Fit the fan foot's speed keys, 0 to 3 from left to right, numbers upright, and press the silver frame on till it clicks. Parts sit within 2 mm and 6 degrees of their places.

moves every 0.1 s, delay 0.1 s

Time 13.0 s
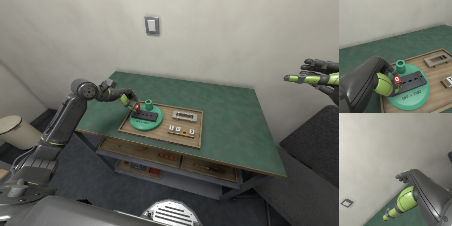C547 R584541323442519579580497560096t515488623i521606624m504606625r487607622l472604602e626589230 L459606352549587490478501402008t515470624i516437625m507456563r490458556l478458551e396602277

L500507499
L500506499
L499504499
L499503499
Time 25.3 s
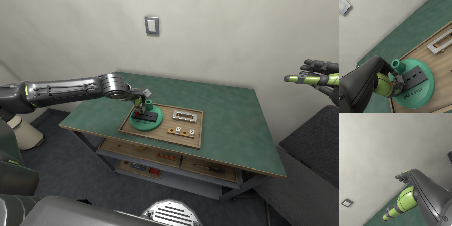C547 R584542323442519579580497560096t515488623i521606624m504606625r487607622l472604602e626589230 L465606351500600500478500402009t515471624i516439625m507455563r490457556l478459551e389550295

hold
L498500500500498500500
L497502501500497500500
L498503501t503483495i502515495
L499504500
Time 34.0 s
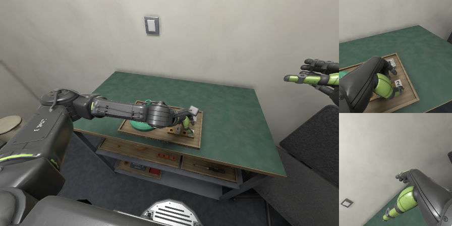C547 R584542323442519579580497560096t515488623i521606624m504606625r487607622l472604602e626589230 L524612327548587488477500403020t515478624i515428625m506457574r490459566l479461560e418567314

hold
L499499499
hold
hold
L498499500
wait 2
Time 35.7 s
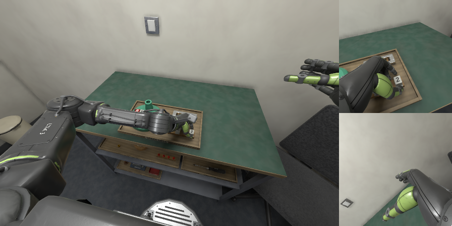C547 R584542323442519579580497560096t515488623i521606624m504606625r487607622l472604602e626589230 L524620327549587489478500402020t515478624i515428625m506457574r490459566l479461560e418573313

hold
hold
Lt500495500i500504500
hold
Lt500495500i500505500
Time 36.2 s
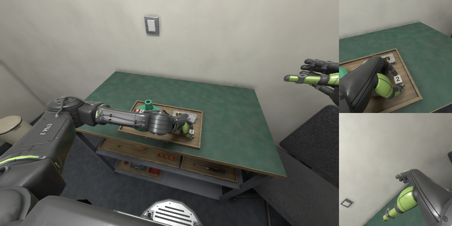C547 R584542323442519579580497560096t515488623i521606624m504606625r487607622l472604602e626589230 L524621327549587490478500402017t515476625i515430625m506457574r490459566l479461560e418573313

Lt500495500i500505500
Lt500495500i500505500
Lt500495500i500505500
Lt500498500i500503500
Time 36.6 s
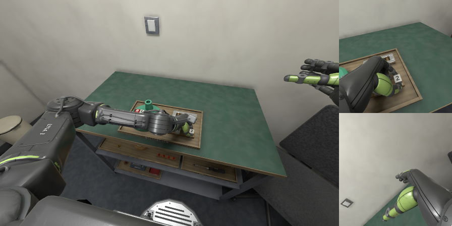C547 R584542323442519579580497560096t515488623i521606624m504606625r487607622l472604602e626589230 L524621327549587490478501402010t515471625i515435626m506457574r490459566l479461560e418573313

Lt501495498i501506498m500499500
Lt501488496i502512496m500500497r500500497l501499498
Lt502483494i503517494
L499495499m500500497l501499497
L499488499m500500497r500500497
L498477500m500500497l500500498e499482504
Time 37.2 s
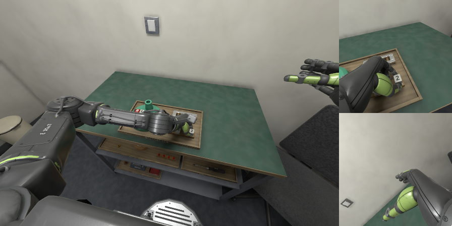C547 R584542323442519579580497560096t515488623i521606624m504606625r487607622l472604602e626589230 L524620327549587490478500402007t515469624i516436625m506457571r490459563l479460557e418573313

L496467501m500500497r499500497l500500498
L488463504
L475465509m500500497r500500497l500499498
L463473515
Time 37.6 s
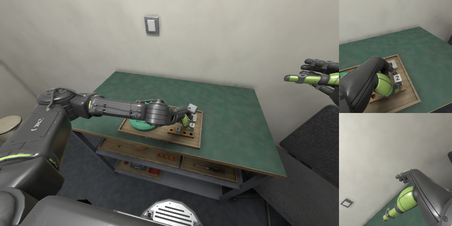C547 R584542323442519579580497560096t515488623i521606624m504606625r487607622l472604602e626589230 L522608328549587490478501402007t515469624i516436625m506457568r490459560l479460555e415565313

L454485518
L451494520m500499497r500499498l500499498e456490472
L450498520500501500500e460489470
L451499521
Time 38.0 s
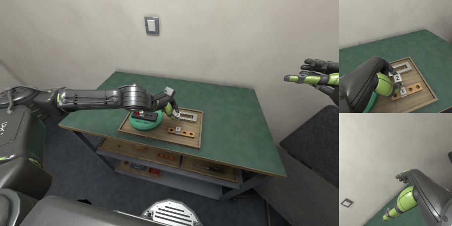C547 R584542323442519579580497560096t515488623i521606624m504606625r487607622l472604602e626589230 L504601336549587490478500402007t515469624i516436625m506456565r490459558l478459553e399559304

L451500521m500499499r499499499l500499499
L453499519
L457500518
L464502515
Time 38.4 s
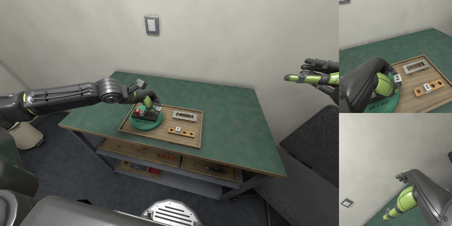C547 R584541323442519579580497560096t515488623i521606624m504606625r487607622l472604602e626589230 L483601344549587489478500403008t515469624i516436625m506455563r490458556l478458551e385556291

L471507512
L480509508
L491510503
L498508500
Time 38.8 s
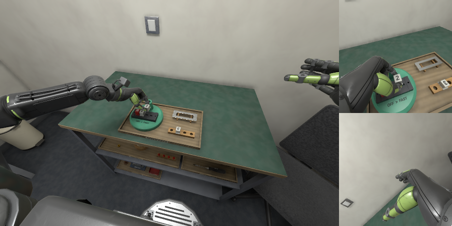C547 R584541323442519579580497560096t515488623i521606624m504606625r487607622l472604602e627589230 L471603350549587489478500403008t515469624i516436625m506455563r490458556l478458551e381556284

L500504499
hold
hold
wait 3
L501498499
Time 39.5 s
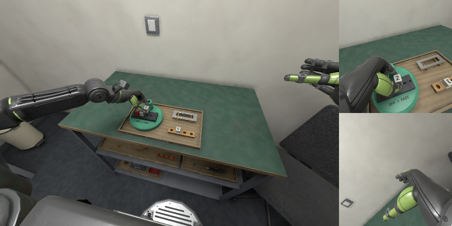C547 R584541323442519579580497560096t515488623i521606624m504606625r487607622l472604602e627589230 L470606350548587489478500403008t515469624i516436625m506455563r490458556l478458551e381557284

hold
hold
hold
L498500497501499500500
L497501496502497500500
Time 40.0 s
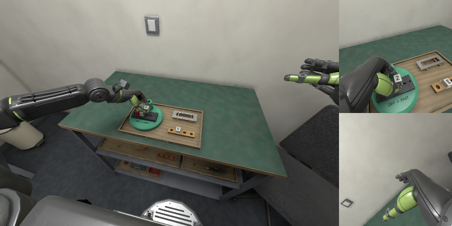C547 R584541323442519579580497560096t515488623i521606624m504606625r487607622l472604602e626589230 L470606350548587489478500403008t515469624i516436625m506455563r490458556l478458551e381557284

L497504497
L499506498
L500507499
L500507500
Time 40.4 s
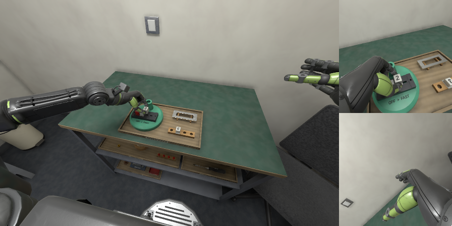C547 R584541323442519579580497560096t515488623i521606624m504606625r487607622l472604602e627589230 L469608349549587492480502402008t515469624i516436625m506455563r490458556l478458551e380558283

L499505500
L499503499
L500502498
L500503499
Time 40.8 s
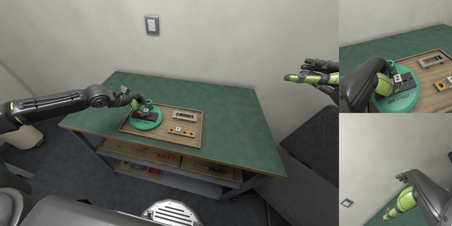C547 R584541323442519579580497560096t515488623i521606624m504606625r487607622l472604602e626589230 L469610349549587492480502402008t515469624i516436625m506455563r490458556l478458551e380558283

L500503499
L500504499
L500504499
L500504499
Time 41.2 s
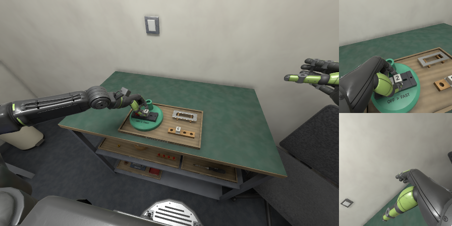C547 R584541323442519579580497560096t515488623i521606624m504606625r487607622l472604602e626589230 L469612349549587492480502402008t515469624i516436625m506455563r490458556l478458551e380559283

L500502499
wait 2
Lt501492498i501508498
Lt500501500i500501500
Lt500502500i500498500
Lt500504500i500496500
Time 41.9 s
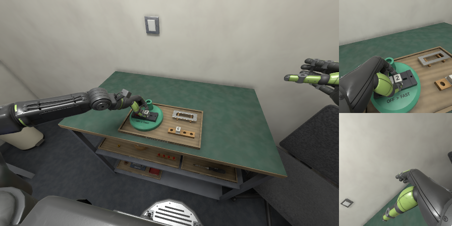C547 R584541323442519579580497560096t515488623i521606624m504606625r487607622l472604602e627589230 L469613349549587492480502402009t515470624i516436625m506455563r490458556l478458551e381559284

Lt500506500i500494500m500500502r500501502l500501501
Lt500506500i500494500m500501506r501503503l501503503
Li500497500r500501506l500502503
Lm500500506r500501504l501502505
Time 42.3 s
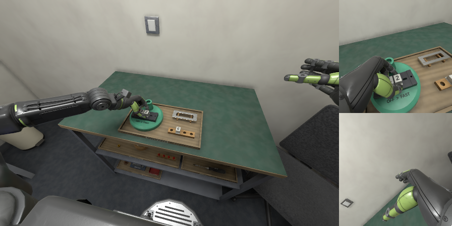C547 R584541323442519579580497560096t515488623i521606624m504606625r487607622l472604602e626589230 L469613349549587492480502402018t515475624i516430625m506455565r490459558l478459552e381559284

Lm500500506r500500503
Lm500501505r500500502l501501504
L500495499m500500502r500500502e499494500
L500488499m500500502r500500502
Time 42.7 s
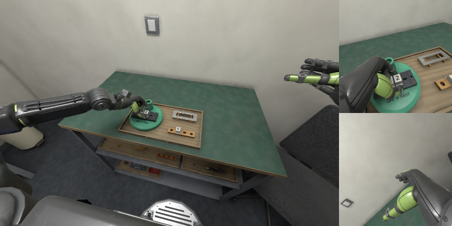C547 R584541323442519579580497560096t515488623i521606624m504606625r487607622l472604602e626589230 L469613349549587492480502402020t515477624i516429625m506456573r490460563l479461557e381559284

L503481498502507501500r500500502l500500501
L509479495505519503500i499500500r500500502
L515482493509529504500
L519489491511533505500
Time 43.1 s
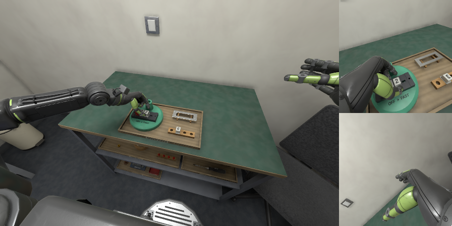C547 R584541323442519579580497560096t515488623i521606624m504606625r487607622l472604602e627589230 L471607349546588489468504405020t515477624i515429625m506456574r490460565l479461559e381556284

L520494490512534506500
L519497490512535507500
L518497491513535507500
L517498491513535507500
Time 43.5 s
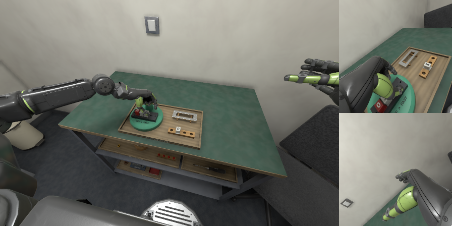C547 R584541323442519579580497560096t515488623i521606624m504606625r487607622l472604602e626589230 L479605345530594484426513434020t515477624i515429625m506456574r490460566l478461559e386557291

L516499490512535508500
L515499490512534508500e523497522
L515499491511534508500
L515498491510534508500
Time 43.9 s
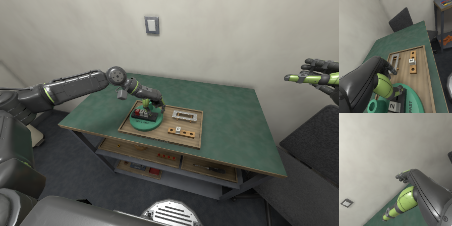C547 R584541323442519579580497560096t515488623i521606624m504606625r487607622l472604602e626588230 L485604341512599490402510481020t515477624i515429625m506456574r490460566l478461559e394558300

L515498491509534508500
L514499491508534507500
L514499491507534506500
L514499491505535506500e536495518
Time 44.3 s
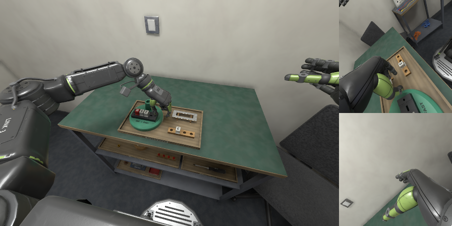C547 R584541323442519579580497560096t515488623i521606624m504606625r487607622l472604602e626588230 L491604339498600500405498532020t515477624i515429625m506456574r490460566l478461559e407557309

L514500491503535506500e537494516
L514500491502535505500e540496515
L514500491501535503500e538498512
L514500492499535502500e540498510
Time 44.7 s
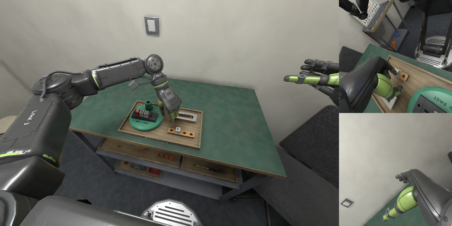C547 R584542323442519579580497560096t515488623i521606624m504606625r487607622l472604602e626589229 L497605335492599508434489574020t515477624i515429625m506456574r490460566l478461559e422556317

L514502491497536501500
L515503491496536500500
L515507491495535500500
L515511492494533499500e542502501
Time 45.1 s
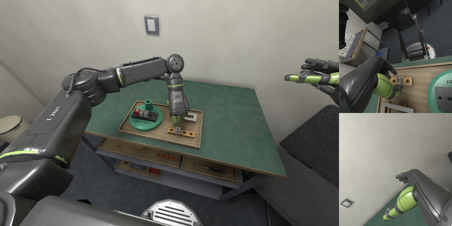C547 R584541323442519579580497560096t515488623i521606624m504606625r487607622l472604602e626588230 L504605332495600508481492598020t515477624i515429625m506456574r490460566l479461559e439556320

L511513493494526498500e533498500
L506511496496516498500e520500499
L501508498498508499500e510504499
Le503501499
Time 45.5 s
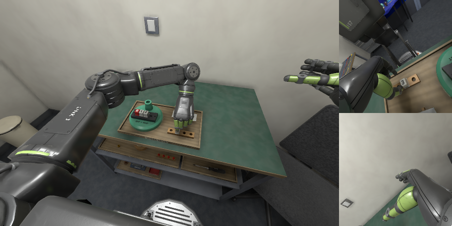C547 R584542323442519579580497560096t515488623i521606624m504606625r487607622l472604602e626589229 L509611330499600500519500598020t515477624i515429625m506456574r490460566l479461559e452557321

L498501500
hold
hold
hold
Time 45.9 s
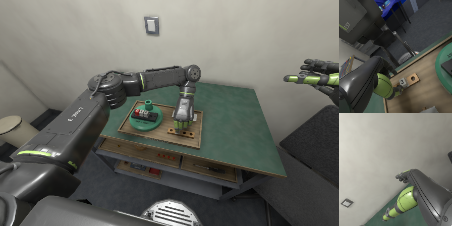C547 R584542323442519579580497560096t515488623i521606624m504606625r487607622l472604602e626589229 L509612330499600500522501598020t515477624i515429625m506456574r490460566l479461559e453557320

hold
L498499499
hold
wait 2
L498504500
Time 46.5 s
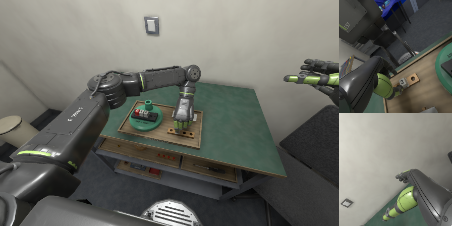C547 R584542323442519579580497560096t515488623i521606624m504606625r487607622l472604602e626589229 L509612330499600500522501598020t515477624i515429625m506456574r490460566l479461559e453558320

L498510500501500500500
L498514500
L499514499
L499512499
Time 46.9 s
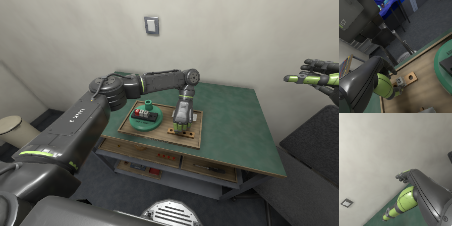C547 R584542323442519579580497560096t515488623i521606624m504606625r487607622l472604602e626589229 L508617330499600500522500598020t515477624i515429625m506456574r490460566l479461559e453560320

L499508499
hold
L499500499
hold
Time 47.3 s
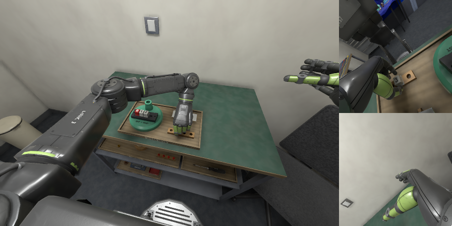C547 R584542323442519579580497560096t515488623i521606624m504606625r487607622l472604602e626589229 L509620330499600500522500598020t515477624i515429625m506456574r490460566l479461559e453562320

hold
Lt500496500i500505500
hold
Li500505500
Lt500497500i501505500
Lt500497500i501505500
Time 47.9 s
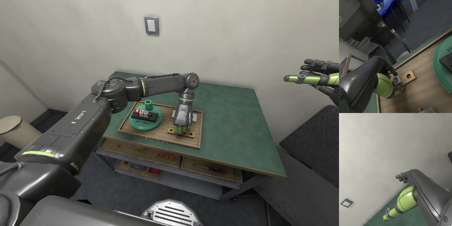C547 R584542323442519579580497560096t515488623i521606624m504606625r487607622l472604602e626589229 L509620330499600500522500598014t515474624i515433625m506456574r490460566l479461559e453562320

Li501505500
Lt500497500i500505500
Lt500496499i500505498m500500499
Lt501489497i501511496m500500497r500500497l501499498
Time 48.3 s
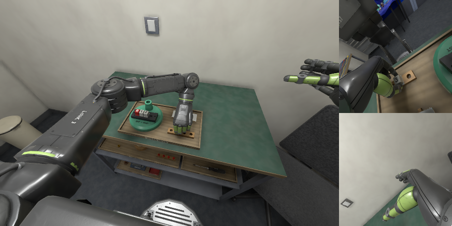C547 R584542323442519579580497560096t515488623i521606624m504606625r487607622l472604602e626589229 L509620330499600500522500598011t515472624i516437626m506456574r490460566l478461559e453562320

Lt501483495i502516494
L498495499i502515495m500500497r500500497l501499497
L498487499t501483495i503515495m500500497r500500497
L498478499501497499500m500500497r500500497l500500498
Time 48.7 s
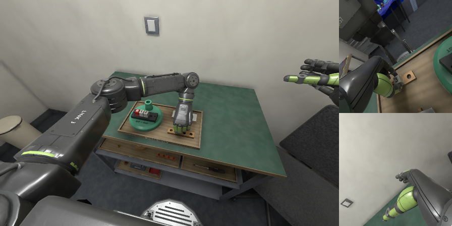C547 R584542323442519579580497560096t515488623i521606624m504606625r487607622l472604602e626589229 L508619330499600500522500598009t515471624i515439625m507456571r490460563l479460557e453562320

L497471500502491499500m500500497r500500497l500500498e489483502
L494471502504482498500
L491475502506472497500m500500497r500499497l500499498
L489481503507465495500
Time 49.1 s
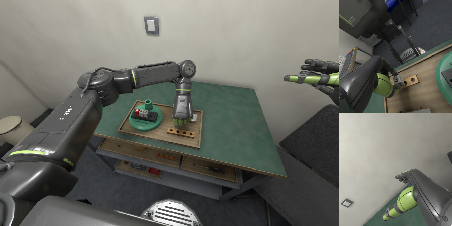C547 R584542323442519579580497560096t515488623i521606624m504606625r487607622l472604602e626589230 L507607331500600505503495600009t515471624i517438625m507456568r490460560l479460554e447555321

L488485505507462494500e451492494
L487488505506462493500m500500497r500499498l500499498e451494491
L486491505505462493500e451497487
L486495505504462492500e452499484
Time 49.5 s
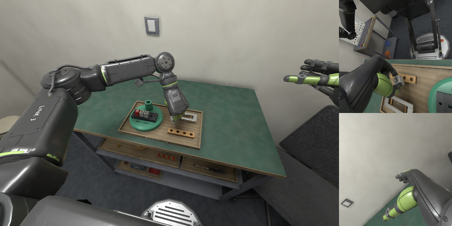C547 R584542323442519579580497560096t515488623i521606624m504606625r487607622l472604602e626589229 L503602333503599517449487585009t515471624i517438625m507456565r490459557l478459552e427553318

L486496506503463491500t503484496m500499498r499499499e456499482
L487497506502464490500e460500481
L487499506500463490500e464501480
L487499506499463491500e468498480
